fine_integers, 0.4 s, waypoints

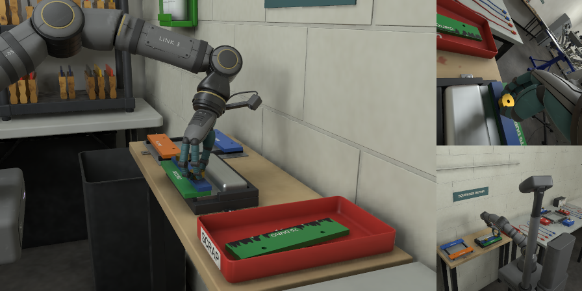R 496 -68 60, 0 0 -100, -80 -60 0, 17, tips 7 24 103, 21 51 105, 4 57 105. Base. Camera 245 -834 342, 34 90 -27, 94 -35 0
49556,-6793,6019,-28051,14082,-4,1702,662,2437,10340,2068,5105,10486,447,5693,10522,0,0,0

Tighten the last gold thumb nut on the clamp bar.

49455,-6790,6064,-25118,18773,64,108,1829,5440,9037,1746,3687,9947,420,3954,9810,-14,16,2
